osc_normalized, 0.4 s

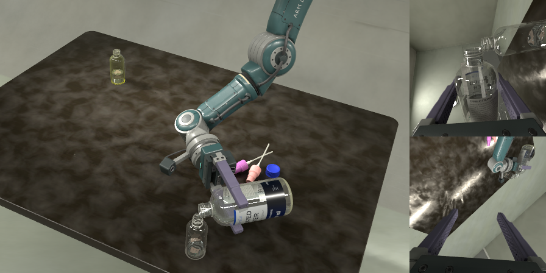R 383 106 388, 15 42 -90, -3 91 42, 80. L 277 522 110, -5 99 -12, -5 -12 -99, 67. Camera 570 1047 749, -30 -73 -62, -94 34 6

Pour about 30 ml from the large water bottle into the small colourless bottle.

[0.000, 0.000, 0.000, 0.000, 0.000, 0.000, -1.00, 0.002, 0.002, 0.002, 0.000, 0.000, 0.000, -0.61]
